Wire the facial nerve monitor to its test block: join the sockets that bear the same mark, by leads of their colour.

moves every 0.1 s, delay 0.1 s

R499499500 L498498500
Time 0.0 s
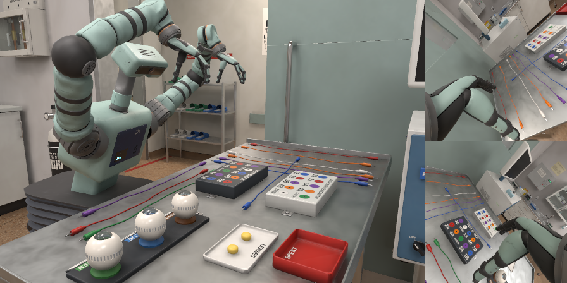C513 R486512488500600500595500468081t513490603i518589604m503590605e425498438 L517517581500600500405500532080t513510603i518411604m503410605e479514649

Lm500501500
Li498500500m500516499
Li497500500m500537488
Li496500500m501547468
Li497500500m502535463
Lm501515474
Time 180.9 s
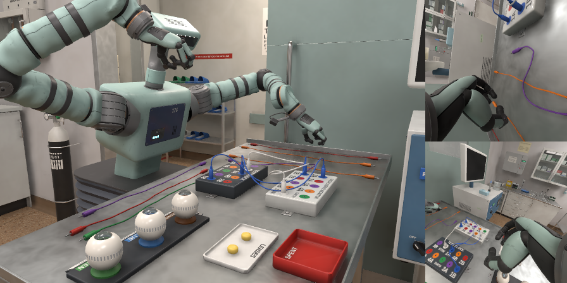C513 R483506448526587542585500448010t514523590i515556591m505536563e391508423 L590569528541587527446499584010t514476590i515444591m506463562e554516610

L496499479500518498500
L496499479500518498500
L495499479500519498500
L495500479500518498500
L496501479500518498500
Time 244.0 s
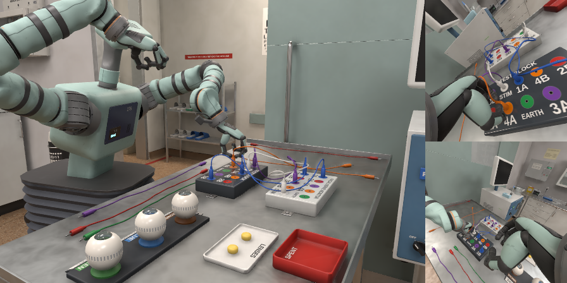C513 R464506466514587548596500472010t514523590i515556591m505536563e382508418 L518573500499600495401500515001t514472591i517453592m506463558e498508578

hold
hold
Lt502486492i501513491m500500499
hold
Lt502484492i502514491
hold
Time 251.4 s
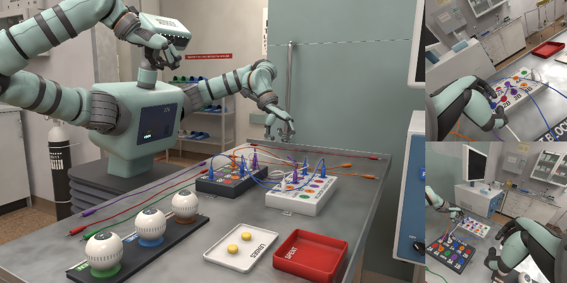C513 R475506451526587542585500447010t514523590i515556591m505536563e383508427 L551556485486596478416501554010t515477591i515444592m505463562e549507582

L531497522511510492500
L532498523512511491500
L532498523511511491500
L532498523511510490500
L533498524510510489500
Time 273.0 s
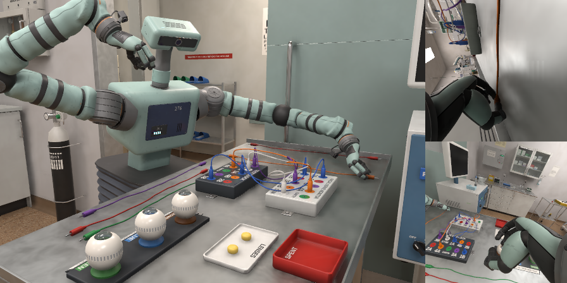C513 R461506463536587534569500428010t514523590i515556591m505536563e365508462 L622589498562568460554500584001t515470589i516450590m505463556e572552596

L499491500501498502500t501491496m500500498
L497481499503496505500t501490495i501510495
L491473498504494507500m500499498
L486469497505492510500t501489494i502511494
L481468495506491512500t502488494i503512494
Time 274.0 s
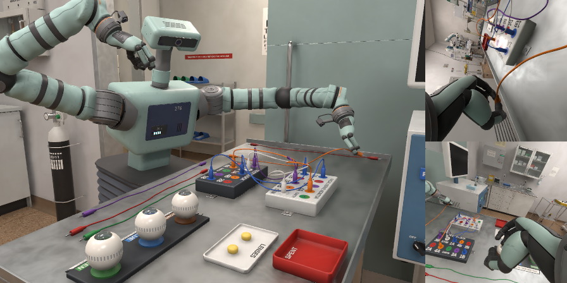C513 R461506462536587534569500428010t514523590i515556591m505536563e365508462 L606566493542590487530500595001t515470590i515451591m505462553e573531589

L468478492504490515500
L467480491503490515500
L467482491502490515500
L466484491501490515500
L465486491501490515500
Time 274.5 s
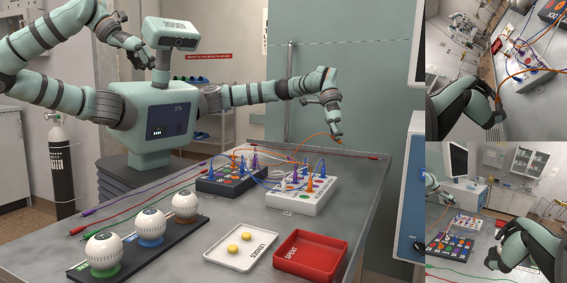C513 R461506462536587534569500428010t514523590i515556591m505536563e365508462 L588556488518598498511500599001t516470590i515451591m505462553e572523583

L464488491500490515500
L464489491499490515500
L463491491499491515500e497492492
L462493491499491515500
L461495491498490515500
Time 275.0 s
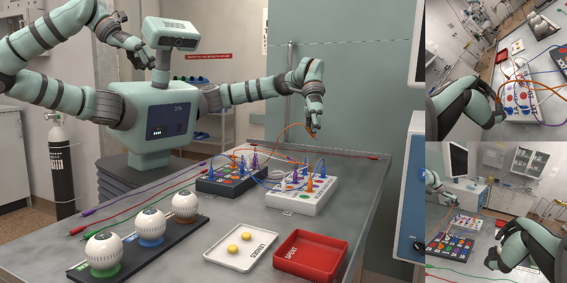C513 R461506462536587534569500428010t514523590i515556591m505536563e365508462 L567550483490599499492500600001t516470590i515451591m505462553e570518579

L461497491497490514500
L461498491497490514500
L461500492497490515500
L461503492496490515500
L462506492495490514500
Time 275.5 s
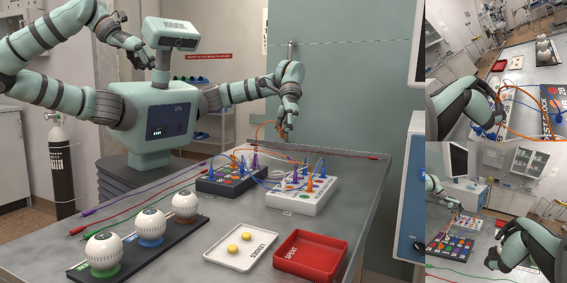C513 R461506462536587534569500428010t514523590i515556591m505536563e365508462 L544550477464593490472500596001t516470590i515451591m505462553e569517576

L464510493495490514500
L467516493494490514500
L470522494493490513500
L477525497494492511500
L485526499496494509500
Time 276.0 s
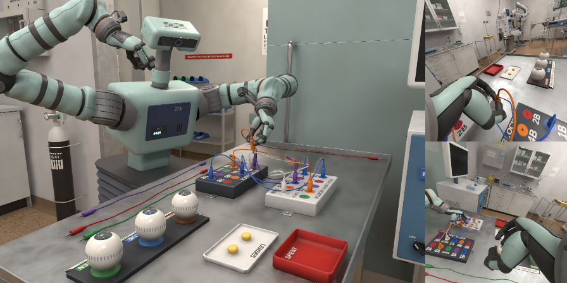C513 R461506462536587534569500428010t514523590i515556591m505536563e365508462 L525559472446579472455501589001t516470590i515451591m505462553e570524573

L492522500497496506500
L497516501498497503500
L499508501
hold
hold
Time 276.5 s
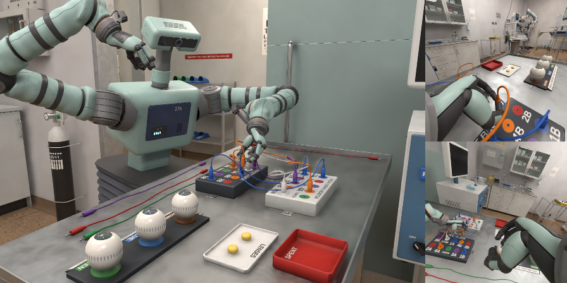C513 R461506462536587534569500428010t514523590i515556591m505536563e365508462 L522568471442574466449500586001t516470590i515451591m505462553e570531572

hold
hold
hold
hold
L500496502499500500500
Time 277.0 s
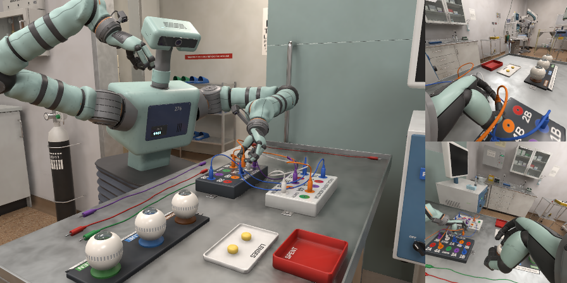C513 R461506462536587534569500428010t514523590i515556591m505536563e365508462 L522568471442574466449500586001t516470590i515451591m505462553e570531572

L500493502
L500490502498500500500
L500487502e500492502
L499485502499500500500
L497485502499500500500
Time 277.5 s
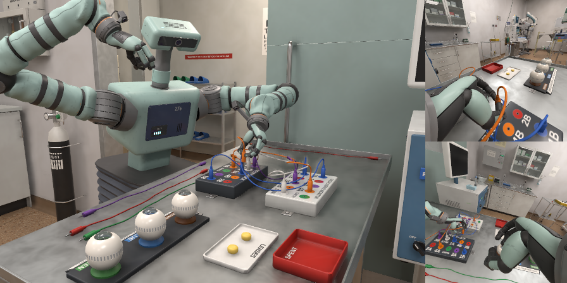C513 R461506462536587534569500428010t514523590i515556591m505536563e365508462 L522562471442573464449502586001t516470590i515451591m505462553e570528573

L493489504
L490492505
L489498505
L489504505
L492508504
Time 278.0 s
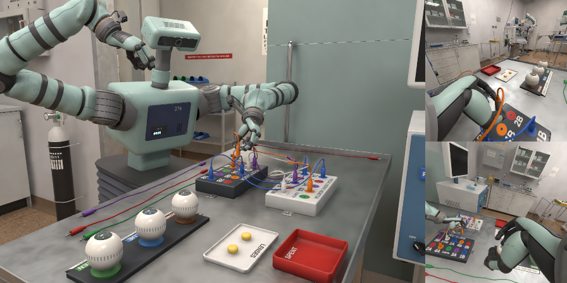C513 R461506462536587534569500428010t514523590i515556591m505536563e365508462 L517562473442573464449503586001t516470590i515451591m505462553e570528573

L496511503
L498513502
L499513502
L500512502
L500512502
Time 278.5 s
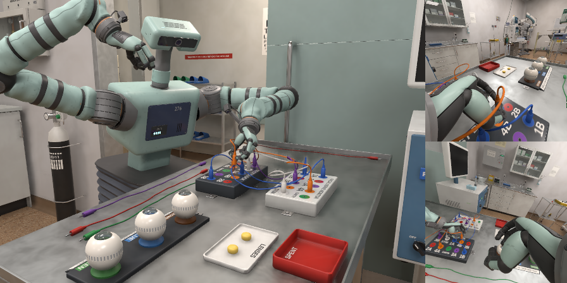C513 R461506462536587534569500428010t514523590i515556591m505536563e365508462 L516569474442573464449503586001t516470590i515451591m505462553e571533572

L500510501
L500507501
L500505501
L500505501
L500504502
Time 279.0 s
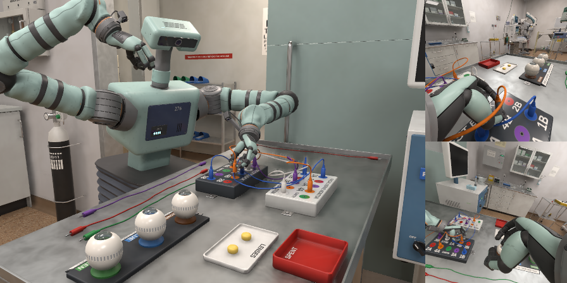C513 R461506462536587534569500428010t514523590i515556591m505536563e365508462 L516574473442573464449503586001t516470590i515451591m505462553e570537572

L500503502
hold
L499500501
L499500501
hold
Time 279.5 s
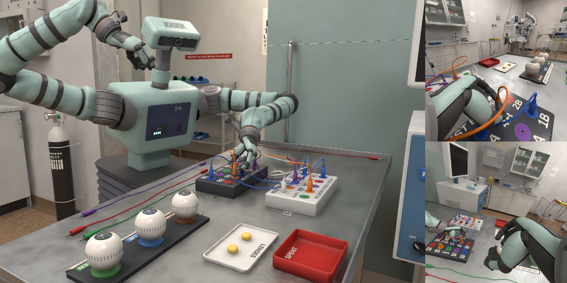C513 R461506462536587534569500428010t514523590i515556591m505536563e365508462 L516575474442573464449503586001t516470590i515451591m505462553e570538572

hold
Lt502477483i505521484
L500501502t503476482i506522483
Lt503475482
hold
L499500501
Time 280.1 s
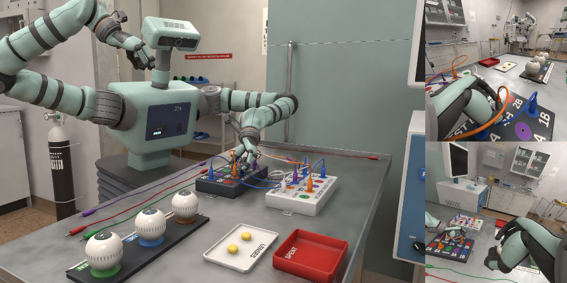C513 R461506462536587534569500428010t514523590i515556591m505536563e365508462 L517575474442573464449503586001t516470591i515451592m505462553e571539572

Lt503475481i506523482
hold
hold
L499501501
L499503501
L499504501
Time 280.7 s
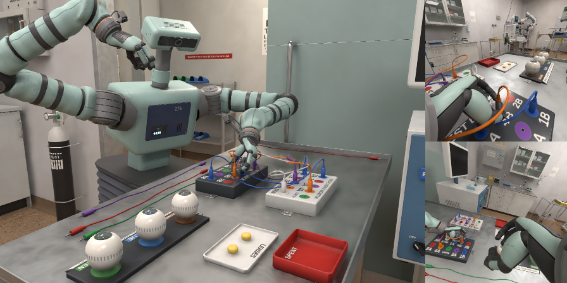C513 R461506462536587534569500428010t514523590i515556591m505536563e365508462 L517575474442573464449503586000t517469591i515450592m505462553e570539572

L499506501
L499507501
L499507500
L499508500
L499507501
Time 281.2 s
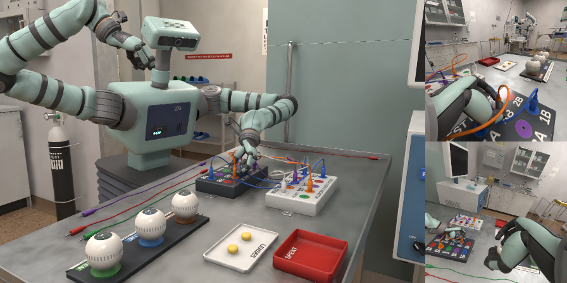C513 R461506463536587534569500428010t514523590i515556591m505536563e365508462 L517577474442573463449503586000t518469591i515450592m505462553e570541572

hold
hold
hold
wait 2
L499503501
hold
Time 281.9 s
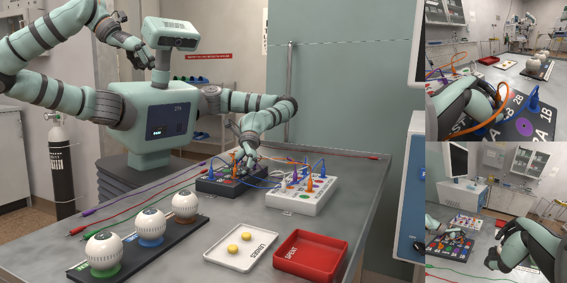C513 R461506462536587534569500428010t514523590i515556591m505536563e365508462 L517578474442573463449503586000t519469591i515450592m505462553e570541572

hold
L499503501
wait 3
L499504501
L499506501
L499507501
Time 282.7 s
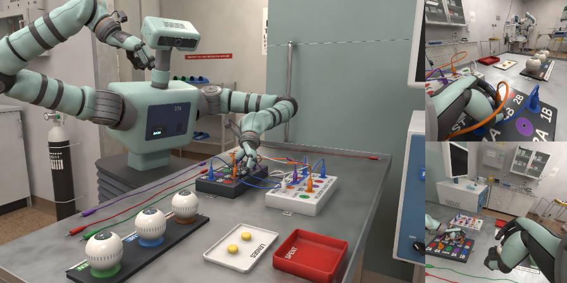C513 R461506462536587534569500428010t514523590i515556591m505536563e365508462 L517579474442573463449503586000t519469591i515450592m505462553e570542572

L499505500
L499504501
hold
hold
L499502501t501477482
L499500501t499482487i504518488m500500502e500496498
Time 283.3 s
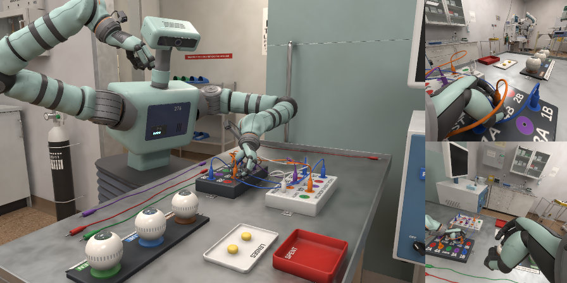C513 R461506462536587534569500428010t514523590i515556591m505536563e365508462 L517579474442573463449503586000t519468591i515450591m505462553e570542572

L499499501t496496496i501506496m500500505e500496499
Lt495506500i499496500m500502507
L501496502t495507500i499495500m500502505
L504491504t496507501i499494501m500501504
L507484506t497505500
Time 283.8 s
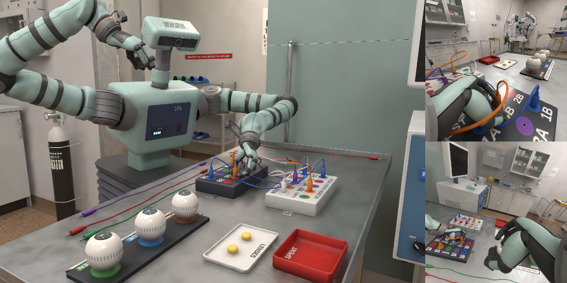C513 R461506462536587534569500428010t514523590i515556591m505536563e365508462 L518577474442573464449503586008t514476591i514445592m505464561e571540573

L509478508t498505500m500499502
L510471509
L511466509
L509468507
L507472505t501499500
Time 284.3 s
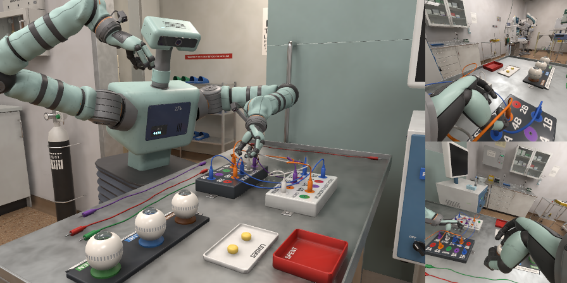C513 R461506462536587534569500428010t514523590i515556591m505536563e365508462 L523562478442573464449503586013t513480591i514444592m505463562e572528579

L504478504t501498500
L503485503t501498500
L501492502
hold
hold
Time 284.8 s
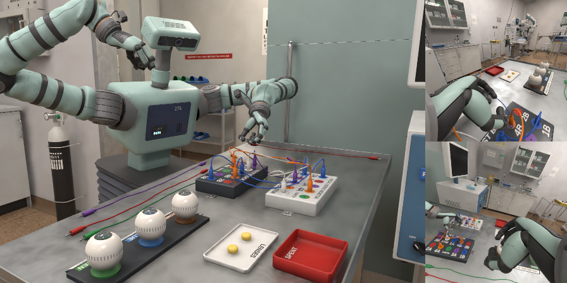C513 R461506462536587534569500428010t514523590i515556591m505536563e365508462 L524556479442573464449503586011t514478591i514444592m505463562e572523581

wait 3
L499500501
hold
L500499501
hold
hold
B499499501
B494494508
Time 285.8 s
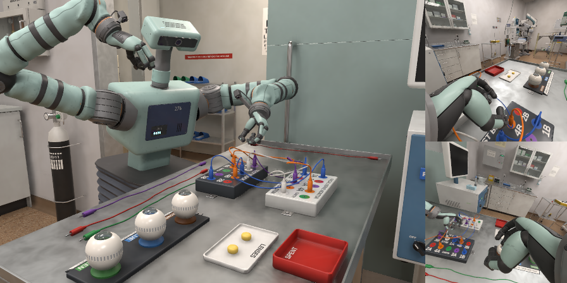C513 R461506462536587534569500428010t514523590i515556591m505536563e365508462 L524557479442573464449503586011t514478591i514444592m505463562e571523581

B484484521
B474473535
B467465545
B463461550
B463461551
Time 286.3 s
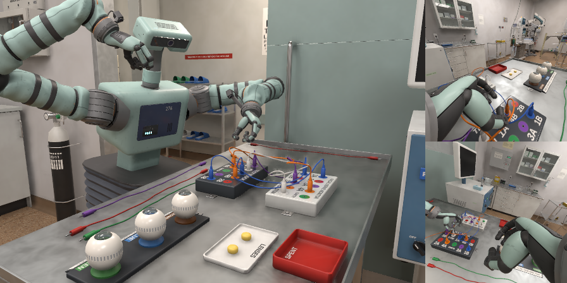C513 R455506466532587538577500436010t514523590i515556591m505536563e360508452 L517556489447573457440503580011t514478591i514444592m505463562e548523599

B466464547
B473471538
B482481525
hold
hold
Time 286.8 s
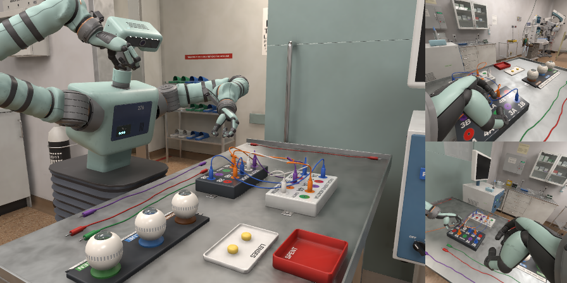C513 R448506467526586543585500448010t514523590i515556591m505536563e358508443 L506557499453573450429503570011t514478591i514444592m505463562e526523611

hold
hold
hold
hold
hold
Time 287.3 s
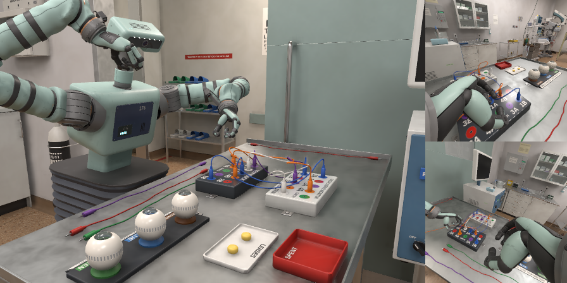C513 R449506468526587542585500447010t514523590i515556591m505536563e357508443 L507557500453573450429503571011t514478591i514444592m505463562e526523611

hold
hold
hold
L499498505502498498500
L499497508504495497500
